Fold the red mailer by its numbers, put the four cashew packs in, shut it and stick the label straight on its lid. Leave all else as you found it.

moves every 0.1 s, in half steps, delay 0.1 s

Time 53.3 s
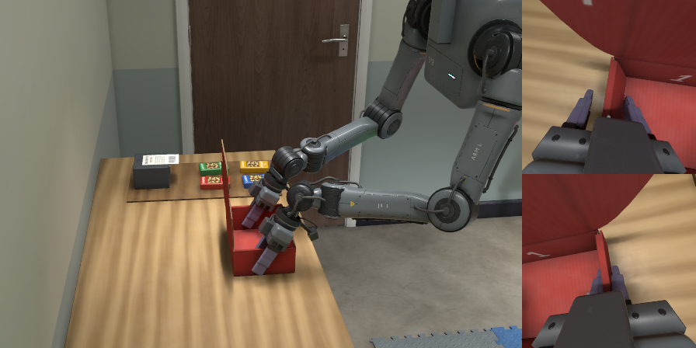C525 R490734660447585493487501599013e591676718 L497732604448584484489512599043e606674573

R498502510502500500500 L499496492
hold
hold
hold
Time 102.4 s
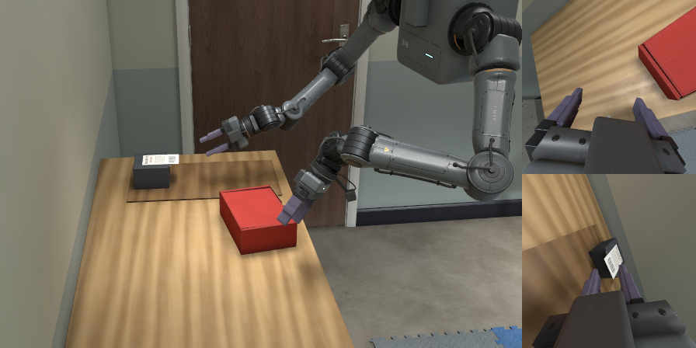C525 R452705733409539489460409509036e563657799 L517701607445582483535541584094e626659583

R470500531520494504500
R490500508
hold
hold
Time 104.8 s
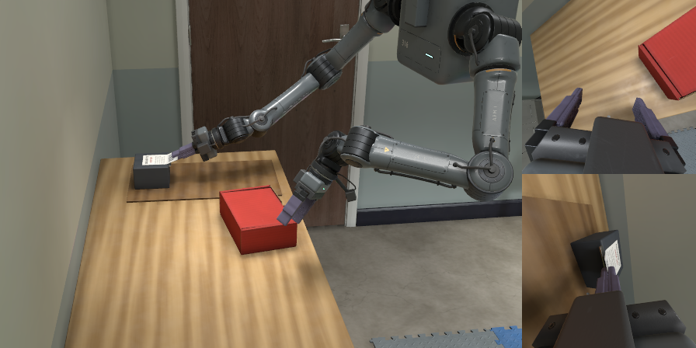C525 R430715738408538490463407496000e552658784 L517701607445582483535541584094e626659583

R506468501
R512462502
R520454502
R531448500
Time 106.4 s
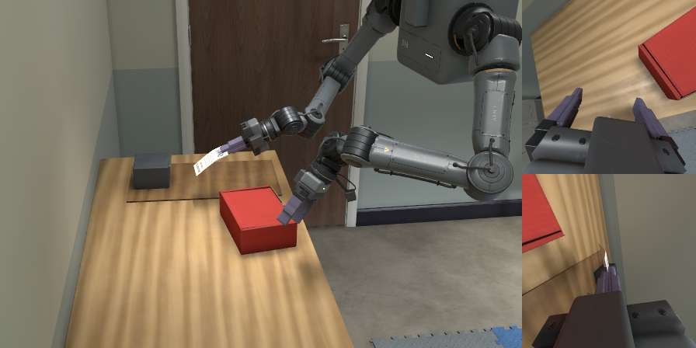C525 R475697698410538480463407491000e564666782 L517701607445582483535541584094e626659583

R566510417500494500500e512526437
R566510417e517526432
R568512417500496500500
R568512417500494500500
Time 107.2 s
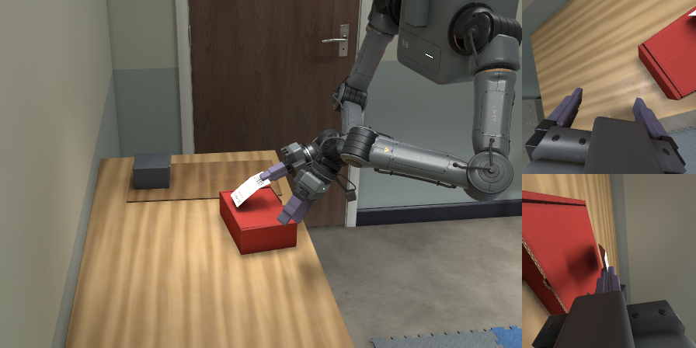C525 R504702663411538474464407489000e574675754 L518701607445582483535541584094e626659583

R500500502
hold
hold
hold
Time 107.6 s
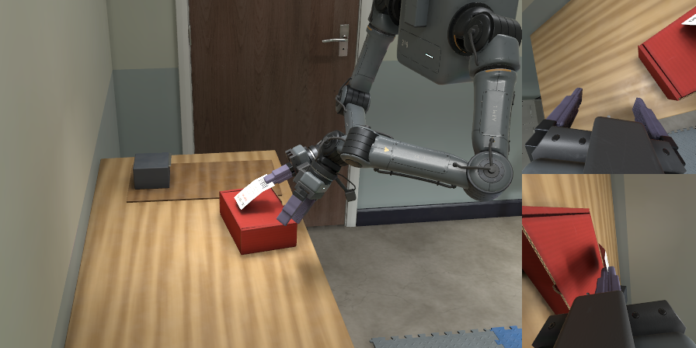C525 R504702662411538474464407489000e574675754 L517701607445582483535541584094e626659583

R500518502
R500536502498498500500
R506542503
R511540504
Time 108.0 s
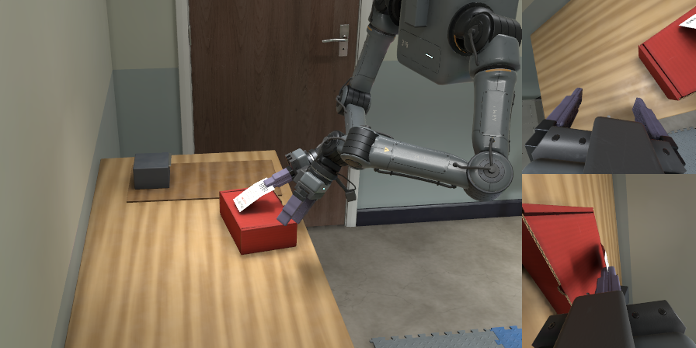C525 R504707663411538473464407489000e575676755 L517701607445582483535541584094e626659583

R514534503e506502499
R514530503e504500499
R508526503
R506524503500500500510
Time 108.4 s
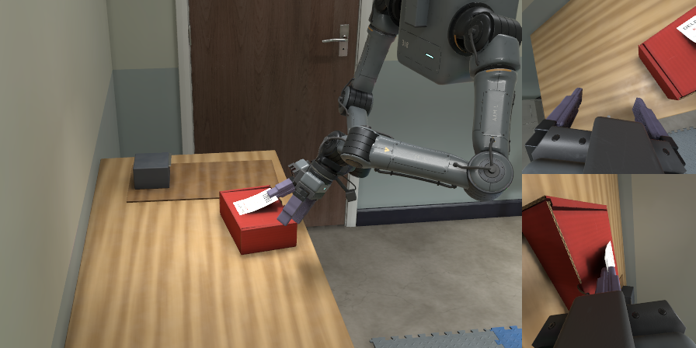C525 R507714663411537473464407489000e576676755 L517701607445582483535541584094e626659583

R502512500500500500507
R500498500502500500510
R500494500
R506496501500500500500
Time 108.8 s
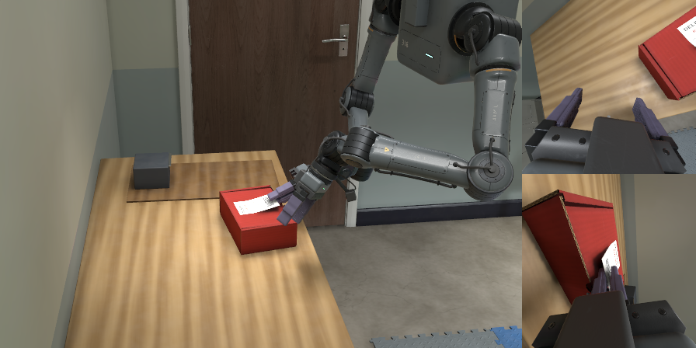C525 R507716664411537473464407489010e577676755 L517701607445582483535541584094e626659583

R535496510
R554492516500500500490
R513476505501500492500
R452462487505500485500
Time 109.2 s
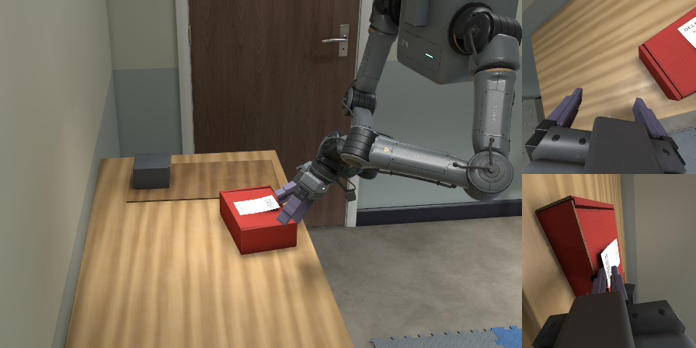C525 R515715666412539473463408488010e579677757 L518702607445582483535541584094e626659583

R409470473505500483500
R402494470506500481500
R407522473506500481500
R417538475505500483500 L502500500
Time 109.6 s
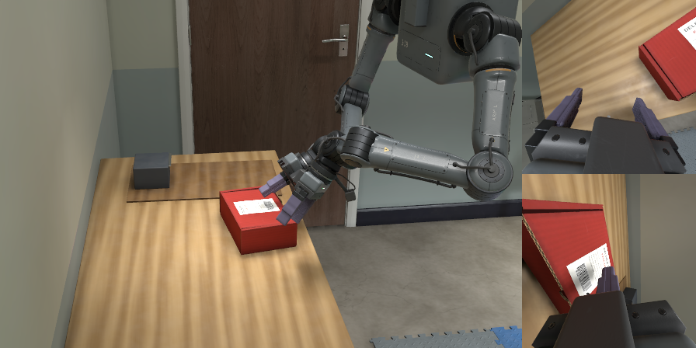C525 R496711660418551475451414485000e570674751 L517701607445582483535541584094e626659583

R452542485504500489500
R489536496
R506524503
R508510503
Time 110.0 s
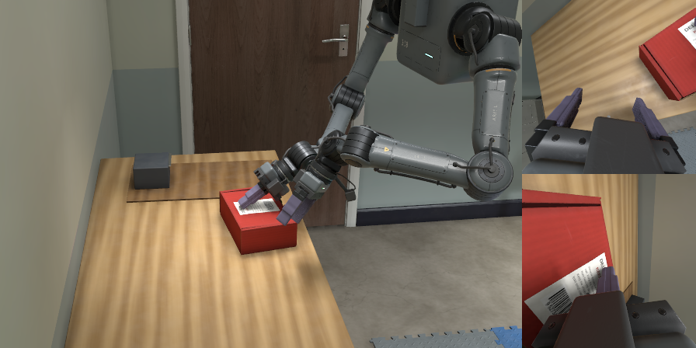C525 R487718657421556476446417484000e568673747 L517701607445582483535541584094e626659583

R513494505
R523480506
R539484511500500498500
R548502515
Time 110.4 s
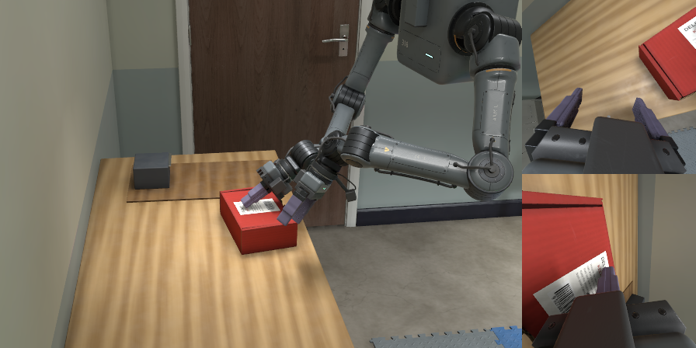C525 R490715658421557476446418483000e570673750 L518701607445582483535541584094e626659583

R539520511
R517528505
R504518501
R502508500
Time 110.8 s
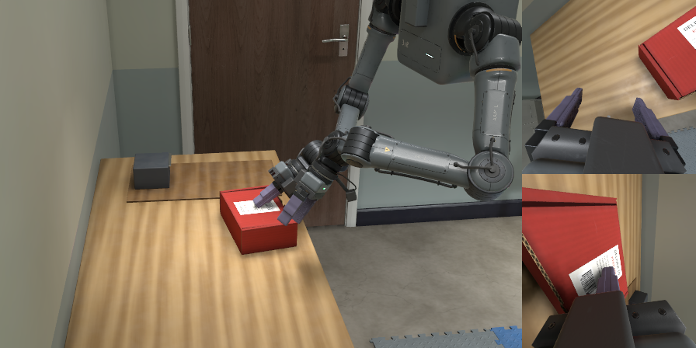C525 R497718660421557476446418484000e572674751 L517701607445582483535541584094e626658583

R508494501e493500507
R517478505
R536482513
R550502515
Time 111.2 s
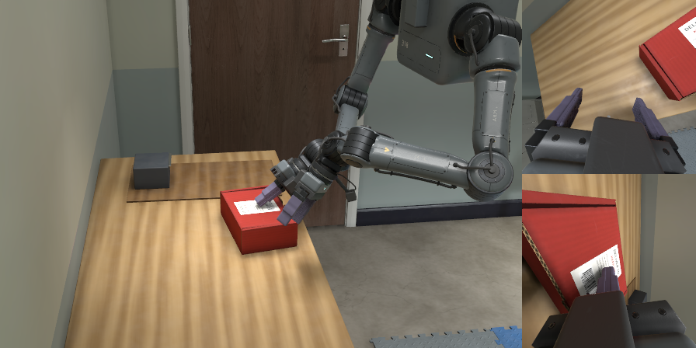C525 R500715661421557476445418483000e572675754 L518701607445582483535541584094e626659583

R539520511
R517528505
R502518500
R502508500
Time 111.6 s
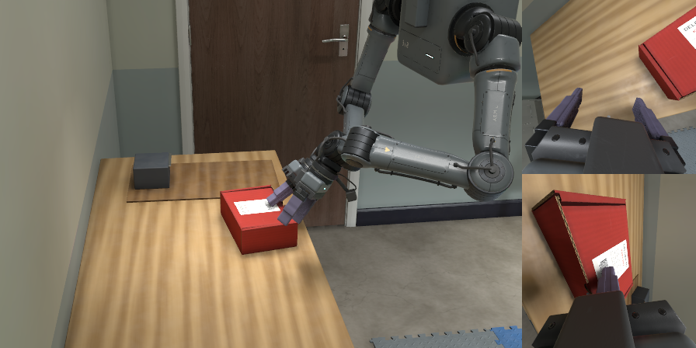C525 R506718663421557476446418484000e575676755 L517701607445582483535541584094e626659583

R508494501
R517474507
R534452525
R547442541500500500540
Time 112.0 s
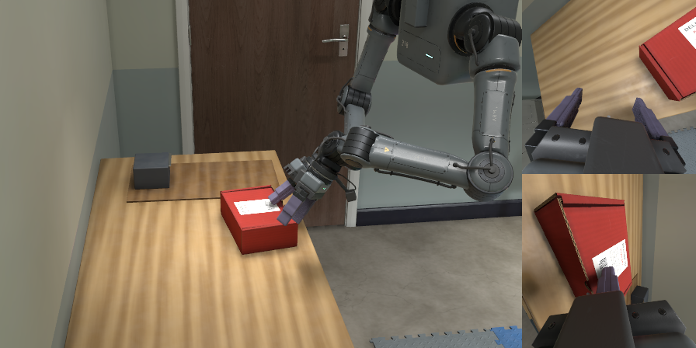C525 R509714665421557476445418483000e575676757 L518701607445582483535541584094e626659583

R556442547500500500540e527504531
R556442547500500500540e563512522
R556442547500500500540e593518515
R552444546500502500540e602514509
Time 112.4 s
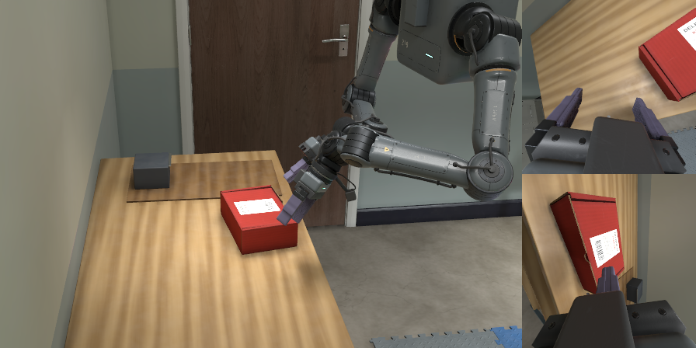C525 R521701675422558475445418483010e587678764 L517701607445582483535541584094e626659583

R531464532502502502540e567506502
R508488512502502502540e525502498
R496498499500502502540
R498500498500500500533
